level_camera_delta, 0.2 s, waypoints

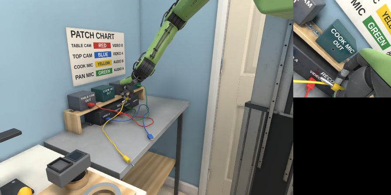R -103 260 870, -2 94 33, -82 -20 53, 9, tips 15 34 124, 24 57 125, 7 58 125, -10 43 56. Base. Camera 1174, 0 29 96, 100 1 0

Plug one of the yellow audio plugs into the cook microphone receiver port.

R493490508503515509491t502515495i498493497m499494497r500500500 B500500500
